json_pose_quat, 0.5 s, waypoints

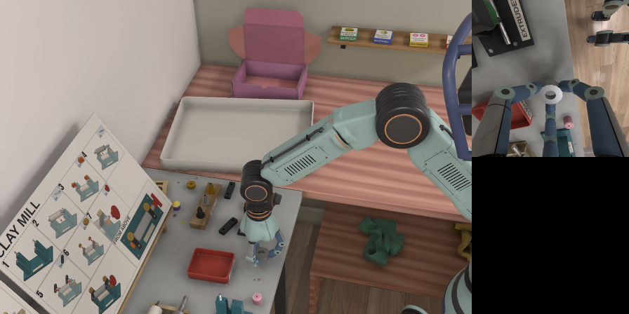R 465 198 39, 0 0 -100, -87 49 0, 30, tips 0 -23 146, 20 12 146, -20 12 146. Base. Camera -33 1001 1196, 42 -62 -66, -86 -51 -7
{"arm": {"position": [0.465, 0.198, 0.039], "rotation": [0.001, 0.507, -0.862, 0.001], "gripper": 0.030, "thumb": [0.000, -0.023, 0.146], "index": [0.020, 0.012, 0.146], "middle": [-0.020, 0.012, 0.146]}, "base": [0.000, 0.000, 0.000]}

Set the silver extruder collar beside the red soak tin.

{"arm": {"position": [0.465, 0.199, 0.022], "rotation": [-0.004, 0.504, -0.864, -0.001], "gripper": 0.016, "thumb": [0.000, 0.010, 0.126], "index": [-0.017, -0.011, 0.116], "middle": [0.016, -0.013, 0.116]}}
